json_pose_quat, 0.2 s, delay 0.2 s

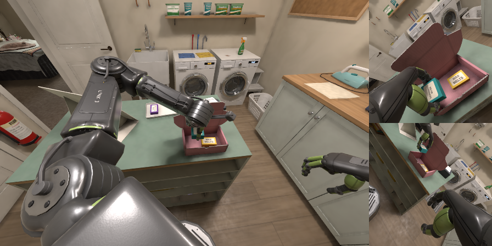R 466 -196 1017, -1 -1 -100, 38 93 -1, 49, tips 15 15 125, 24 79 125, 6 79 125, -10 40 66, -22 39 59. L 425 231 994, 0 0 -100, -79 -61 0, 50, tips 15 -13 124, 23 -77 125, 6 -77 125, -10 -43 56, -22 -42 51. Base. Head 37 44. Camera 89 49 1418, 57 43 -70, 60 -80 0
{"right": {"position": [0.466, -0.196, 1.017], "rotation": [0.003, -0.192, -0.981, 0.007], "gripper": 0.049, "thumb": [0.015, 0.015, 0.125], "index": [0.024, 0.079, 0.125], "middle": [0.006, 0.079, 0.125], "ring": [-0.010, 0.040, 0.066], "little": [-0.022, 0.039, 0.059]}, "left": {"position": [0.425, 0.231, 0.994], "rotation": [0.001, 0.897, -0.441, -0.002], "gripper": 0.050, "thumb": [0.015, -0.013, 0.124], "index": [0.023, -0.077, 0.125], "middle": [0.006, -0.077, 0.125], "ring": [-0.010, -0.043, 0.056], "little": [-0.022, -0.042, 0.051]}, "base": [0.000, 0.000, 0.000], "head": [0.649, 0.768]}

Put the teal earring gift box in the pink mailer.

{"right": {"position": [0.466, -0.195, 1.017], "rotation": [0.003, -0.192, -0.981, 0.008], "gripper": 0.050, "index": [0.024, 0.078, 0.125], "little": [-0.021, 0.039, 0.059]}, "left": {"position": [0.441, 0.255, 0.917], "rotation": [0.003, 0.893, -0.449, 0.002], "gripper": 0.035, "thumb": [0.016, -0.027, 0.122], "index": [0.023, -0.069, 0.124], "middle": [0.006, -0.070, 0.124], "ring": [-0.010, -0.042, 0.056]}}
